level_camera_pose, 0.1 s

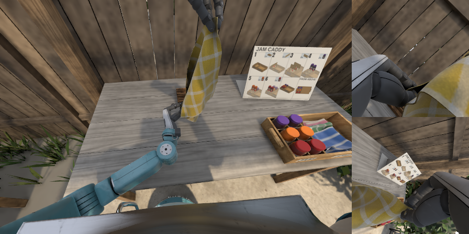R 85 106 353, 44 82 -37, 64 0 77, 0, tips 14 40 124, 21 49 125, 6 51 127. L 30 417 379, 69 -1 72, 72 0 -69, 0, tips 16 -39 126, 22 -50 126, 7 -51 126. Base. Camera 1393, 0 80 60, 100 0 0
R521526338544582463564500577000t500500500i500500500m500500500 L508604345569499572572500431000t500500500i500500500m500500500 B500500500

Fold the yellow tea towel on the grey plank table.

Rt505533483i496477488m499486492 Lt504462480i496525487m498512493
